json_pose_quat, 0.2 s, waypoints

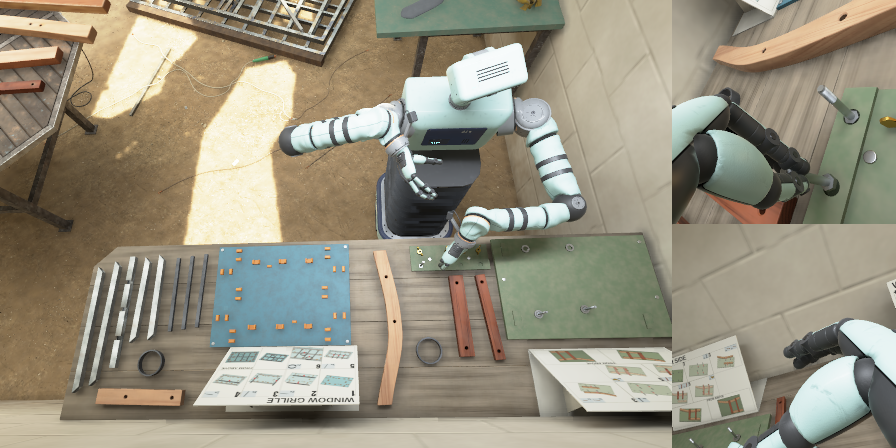R 376 -117 1271, 23 91 -35, 97 -25 -1, 81, tips 13 -10 103, 18 89 104, 3 90 105. L 501 -29 916, 0 0 -100, -83 55 0, 0, tips 12 -32 105, 19 -41 105, 6 -47 105. Base. Camera 830 -328 2136, -36 -5 -93, -1 100 -5
{"right": {"position": [0.376, -0.117, 1.271], "rotation": [0.353, -0.649, -0.501, -0.450], "gripper": 0.081, "thumb": [0.013, -0.010, 0.103], "index": [0.018, 0.089, 0.104], "middle": [0.003, 0.090, 0.105]}, "left": {"position": [0.501, -0.029, 0.916], "rotation": [0.000, 0.474, -0.881, -0.002], "gripper": 0.000, "thumb": [0.012, -0.032, 0.105], "index": [0.019, -0.041, 0.105], "middle": [0.006, -0.047, 0.105]}, "base": [0.000, 0.000, 0.000]}

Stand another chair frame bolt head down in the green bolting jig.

{"right": {"rotation": [0.353, -0.649, -0.501, -0.451]}, "left": {"position": [0.500, -0.017, 0.941], "rotation": [0.000, 0.476, -0.879, -0.002], "thumb": [0.013, -0.035, 0.104], "index": [0.020, -0.043, 0.105], "middle": [0.006, -0.045, 0.105]}}
